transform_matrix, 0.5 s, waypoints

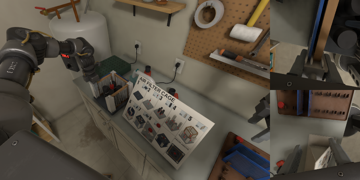R 460 -241 1208, 0 0 -100, -100 0 0, 60. L 552 527 1004, 0 0 -100, -33 -94 0, 36. Base. Head 25 46. Camera 124 34 1589, 63 29 -72, 42 -91 0
right matrix: 0.001 -1.000 0.003 0.460 -1.000 -0.001 0.003 -0.241 -0.003 -0.003 -1.000 1.208; gripper: 0.060
left matrix: 0.945 -0.327 -0.005 0.552 -0.327 -0.945 0.001 0.527 -0.005 0.000 -1.000 1.004; gripper: 0.036
base: 0.000 0.000 0.000
head: 0.430 0.801

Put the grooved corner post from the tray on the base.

left matrix: 0.945 -0.327 -0.005 0.553 -0.327 -0.945 0.002 0.527 -0.005 0.000 -1.000 0.994; gripper: 0.024
head: 0.429 0.803
